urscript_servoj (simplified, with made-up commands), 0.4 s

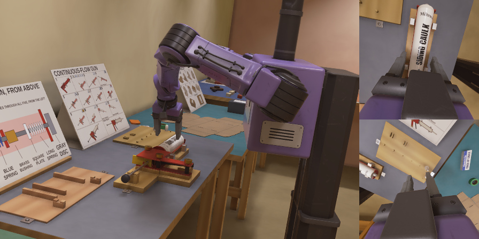R joints 121 89 69 83 -47 -109 0, 469 -577 205, 20 13 -97, 50 -87 -1, 35. L joints 112 -9 63 86 -41 -47 -11, 380 -209 99, -8 -39 -92, -98 19 0, 65. Torso joints 769. Base. Camera 228 1367 492, 7 -98 -21, -99 -10 12
right: servoj([2.1178, 1.5527, 1.2097, 1.4424, -0.8244, -1.9076, -0.0042])
right: rq_move(159)
left: servoj([1.9484, -0.1617, 1.0959, 1.5048, -0.7126, -0.8281, -0.1991])
left: rq_move(78)
set_torso([0.769])
set_base([0.000, 0.000, 0.0000])

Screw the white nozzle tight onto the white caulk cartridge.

right: servoj([1.9749, 1.5392, 1.0514, 1.3724, -0.9818, -1.4917, -0.1209])
set_base([0.000, 0.000, 0.0004])
